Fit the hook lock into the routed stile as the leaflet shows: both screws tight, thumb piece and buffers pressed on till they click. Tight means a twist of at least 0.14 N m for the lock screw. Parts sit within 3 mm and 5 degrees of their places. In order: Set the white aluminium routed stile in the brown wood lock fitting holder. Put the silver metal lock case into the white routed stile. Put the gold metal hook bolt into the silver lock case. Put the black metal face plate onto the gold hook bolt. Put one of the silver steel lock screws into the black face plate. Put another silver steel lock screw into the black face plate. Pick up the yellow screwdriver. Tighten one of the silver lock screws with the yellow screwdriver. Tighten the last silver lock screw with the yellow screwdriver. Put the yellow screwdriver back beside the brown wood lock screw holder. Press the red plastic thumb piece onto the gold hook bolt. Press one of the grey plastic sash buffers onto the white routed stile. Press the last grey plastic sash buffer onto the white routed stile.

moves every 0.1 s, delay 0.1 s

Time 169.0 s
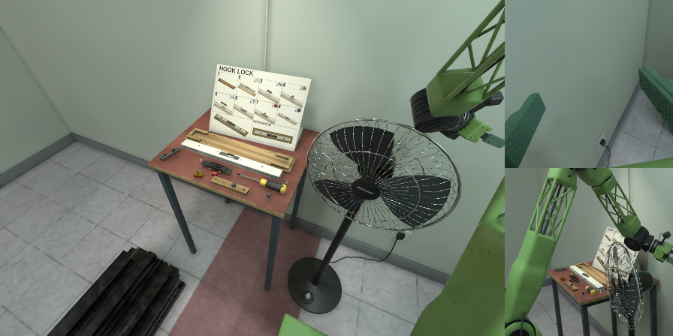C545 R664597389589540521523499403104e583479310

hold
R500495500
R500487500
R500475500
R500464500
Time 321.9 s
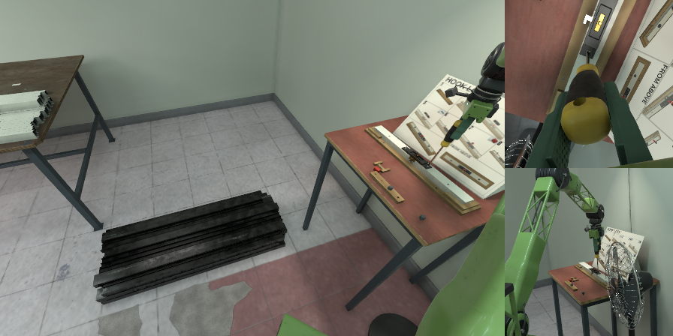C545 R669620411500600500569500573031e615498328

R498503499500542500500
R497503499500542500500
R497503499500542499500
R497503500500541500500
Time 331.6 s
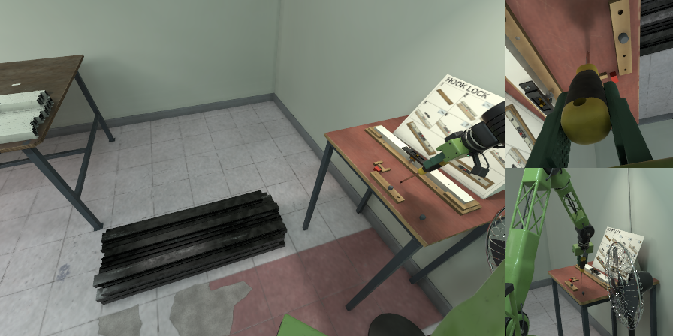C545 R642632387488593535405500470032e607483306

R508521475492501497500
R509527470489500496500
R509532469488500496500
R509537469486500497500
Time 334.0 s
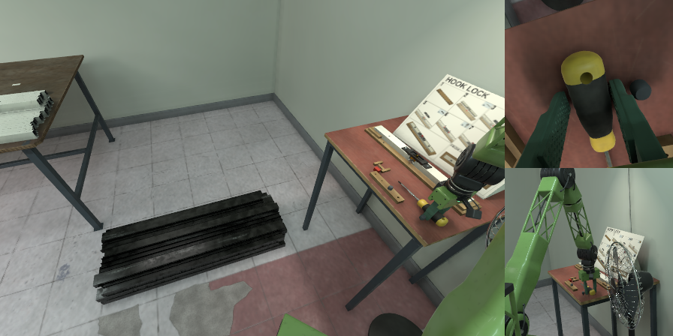C545 R649667362500600500405500470042e621499324

R497471504499495498500
R493470511498489496487
R487476520496478493500
R483485528494468490500
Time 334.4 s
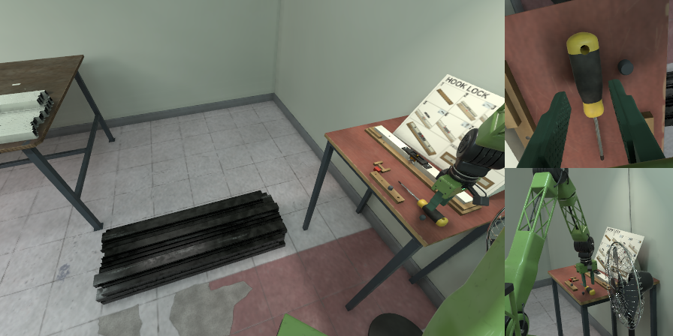C545 R646654367506600498412504453031e610491320

R479494535493463487500
R478497537493461486500
R478499540493461486500
R478499541494462486500
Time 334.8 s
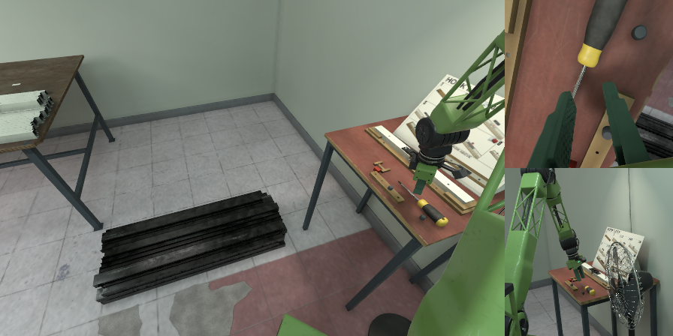C545 R637652383528596497454510412029e596493329

R477498541495462486500
R476498541495462486500
R476499541496463487500
R477499540497466487500
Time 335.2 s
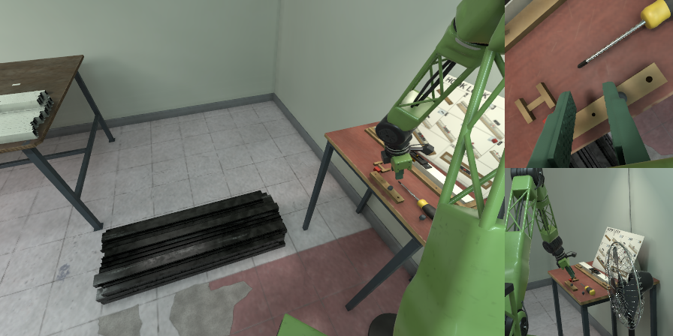C545 R628652398544590508503508400029e586495336

R479499536497470489500
R484501527498478492500
R491501516500487495500
R496501507500494498500
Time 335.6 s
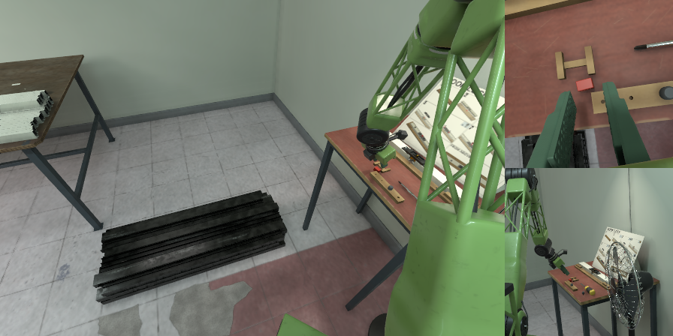C545 R620652412550583523542500409029e578497342

R499501502500498499500
hold
R500501499
hold
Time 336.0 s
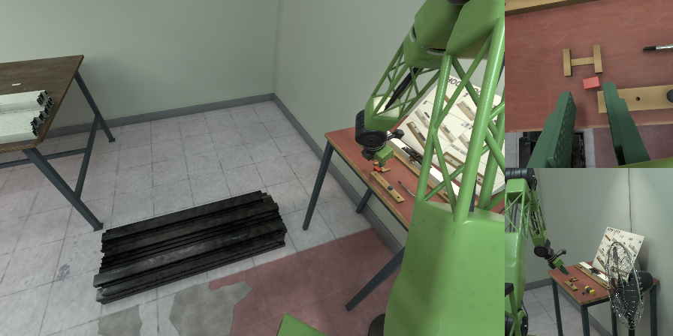C545 R619652413550583525545500411029e577498343

hold
R506507502500501500500
R511514505500503500504
R515522507500504500500
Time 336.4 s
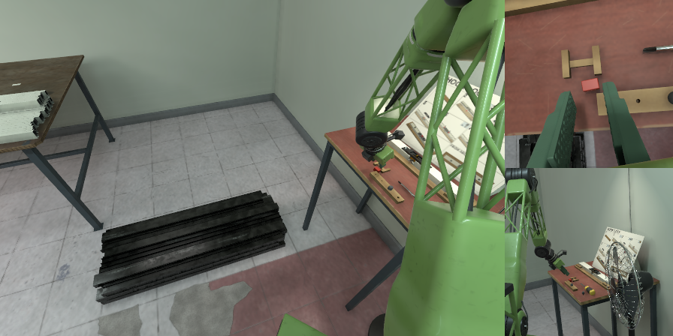C545 R621654414551583525544500410029e577499344

R514524507500504500500
R510521505500503500500
R504515502
R500507500
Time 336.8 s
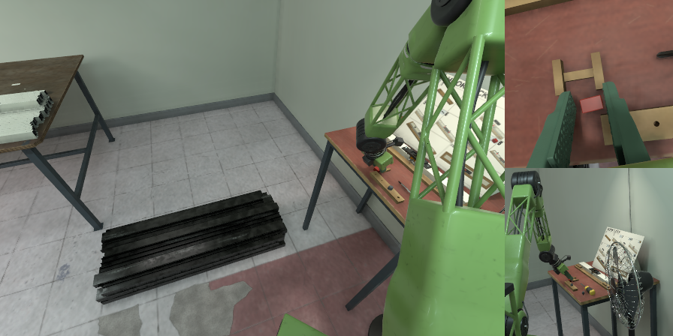C545 R626664416552583522539500408033e582507353

R500503500
hold
hold
R500500500500500500467
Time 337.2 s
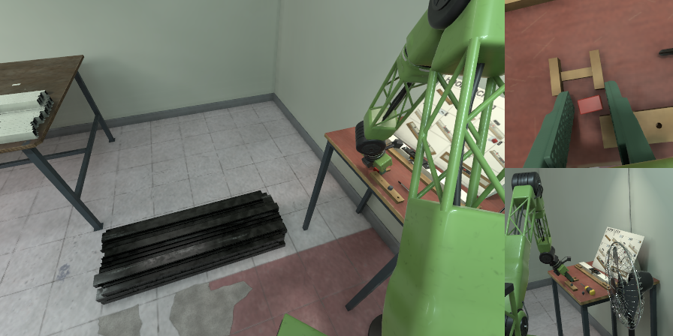C545 R626665416552583522539500408033e582508353

hold
hold
hold
hold
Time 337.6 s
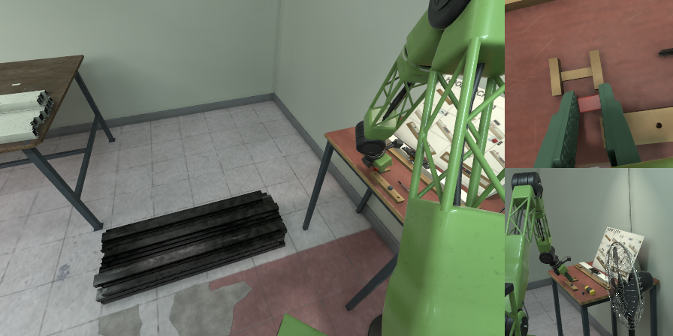C545 R626664416552583522539500408022e582508353

hold
R500496500
R501492500
R504486501
R509484503500501500500
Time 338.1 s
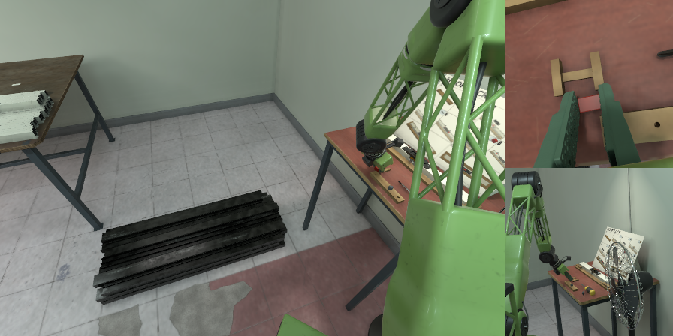C545 R626662416552583522539500408022e582506351

R518484505
R528485508500502500500
R540487510500503500500
R548489512500503500500
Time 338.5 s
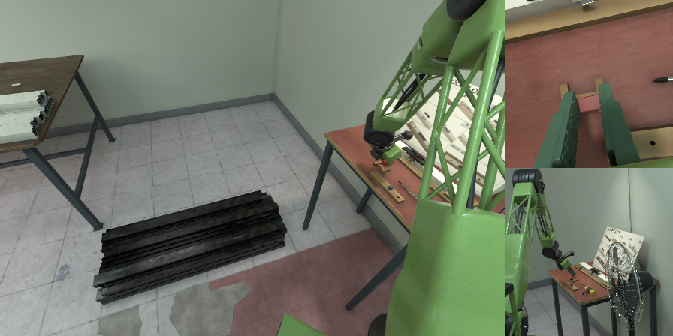C545 R633656418552583521537500407022e585504348

R552491513500503500500
R550490513
R540492511501502499500
R527495508
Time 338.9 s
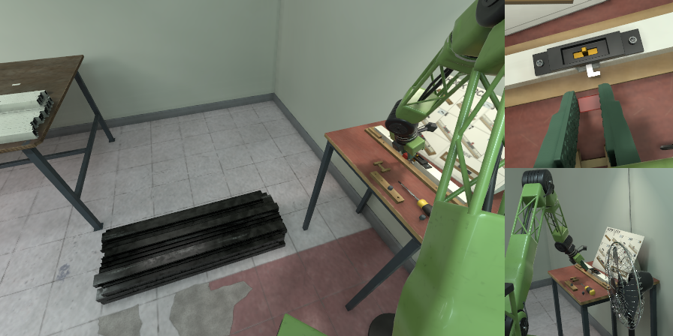C545 R654652424552583518534500406022e597506347

R513497504
R504498501500500500500
R500499500
hold
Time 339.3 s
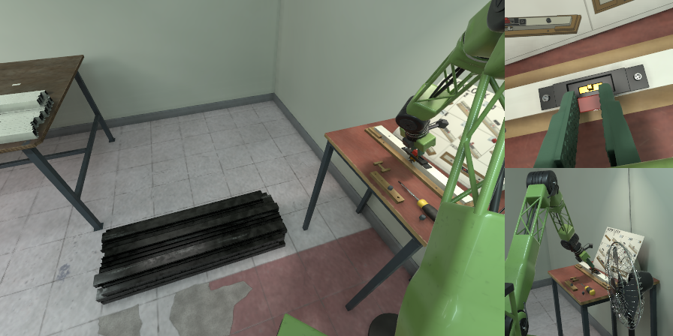C545 R662650426553583518532500405022e601508347

R501501500
R509501503
R517503505
R513505504
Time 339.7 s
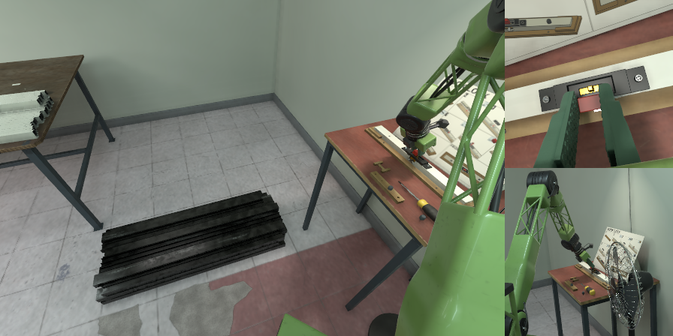C545 R665650427553583518532500405022e603509348

R504505501
R500504500
R500505500
R500505500
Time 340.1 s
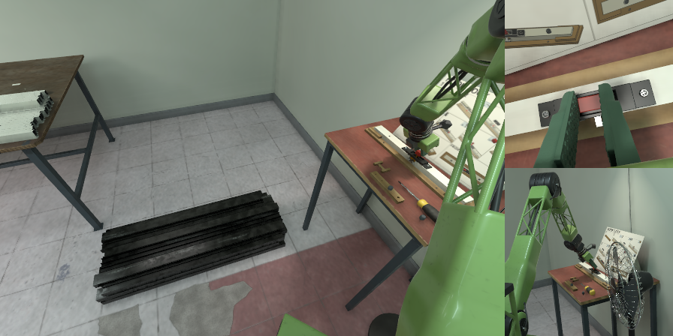C545 R667653427553583518532500405022e604511349

R500504500
hold
hold
hold
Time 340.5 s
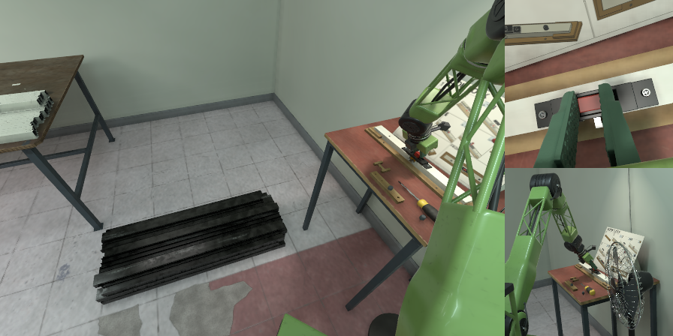C545 R667654427553583518532500405022e605511349

hold
R500503500
R500506500
R500507500
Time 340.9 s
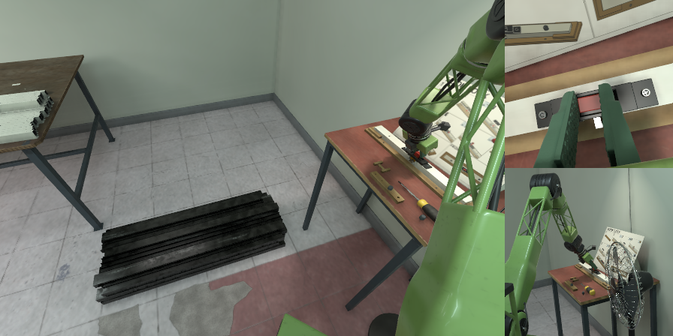C545 R667655427553583518532500405022e605512350

R501507500
R501507500
hold
R501504500
R500501500
